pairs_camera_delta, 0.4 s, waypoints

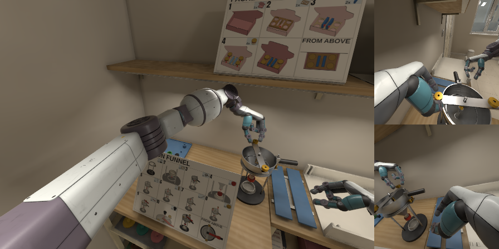R 492 271 553, -68 37 63, 46 -46 76, 10, tips 21 37 153, 23 80 154, 8 54 93. L 328 68 706, 10 99 1, -98 11 -17, 17, tips 21 -31 153, 23 -82 155, 9 -55 80. Base. Camera 695, 0 -85 -52

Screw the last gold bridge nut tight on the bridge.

R: position x=+0 y=+0 z=+0 rotation rx=-0.2 ry=+0.5 rz=+0.0 grip=+1 thumb thumb_x=+0 thumb_y=+0 thumb_z=+0 index index_x=+0 index_y=+0 index_z=+0 middle middle_x=+0 middle_y=+0 middle_z=+0 | L: position x=-1 y=+0 z=-1 rotation rx=+0.0 ry=-6.7 rz=-3.5 grip=-3 thumb thumb_x=+1 thumb_y=-1 thumb_z=+1 index index_x=+0 index_y=-1 index_z=+1 middle middle_x=+0 middle_y=+1 middle_z=+11 | base forward=+0 left=+0 turn_left=+0.0
